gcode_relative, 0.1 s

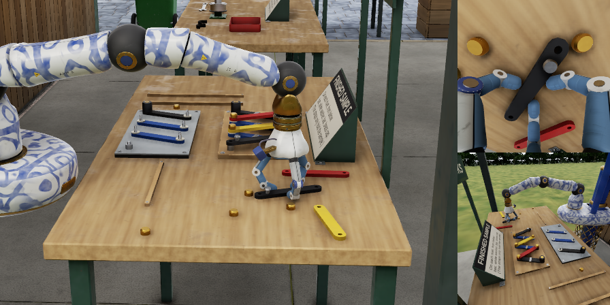R 690 150 859, 1 0 -100, -58 81 0, 39, tips 0 -28 132, 24 14 132, -24 14 132. Base. Camera 1043 -1329 1491, -29 90 -34, 95 31 0

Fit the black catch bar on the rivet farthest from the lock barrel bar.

G91 G1 X0.0 Y0.0 Z0.0 A0.0 B0.0 C0.0 S30.6
